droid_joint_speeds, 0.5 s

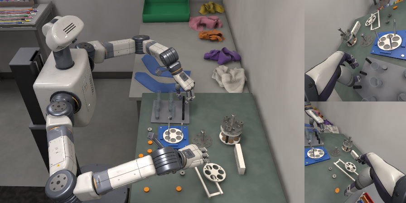R joints 84 75 -68 88 117 -66 -20, 558 -376 181, 0 30 -95, 82 55 18, 96, tips 15 -12 123, 21 106 124, 4 106 125, -13 107 122, -28 104 102. L joints 75 40 -67 107 67 -72 25, 563 83 91, 0 0 -100, -77 63 0, 27, tips 15 -26 124, 24 -68 125, 7 -67 125, -10 -40 66, -22 -39 60. Torso joints 623. Camera 495 -1081 1069, -6 76 -65, 100 4 -4

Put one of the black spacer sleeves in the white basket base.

[0.00, 0.00, 0.00, 0.00, 0.00, 0.00, 0.00, 0.00, 0.000, 0.000, 0.000, 0.000, 0.000, 0.000, 0.000, 0.000, 0.000, 0.000, 0.000, 0.000, 0.000, 0.000, 0.000, -0.04, 0.00, -0.01, 0.00, -0.02, 0.04, -0.03, 0.72, 0.000, 0.000, 0.000, 0.000, 0.000, 0.000, 0.000, 0.000, 0.000, 0.000, 0.000, 0.000, 0.000, 0.000, 0.000, 0.000]
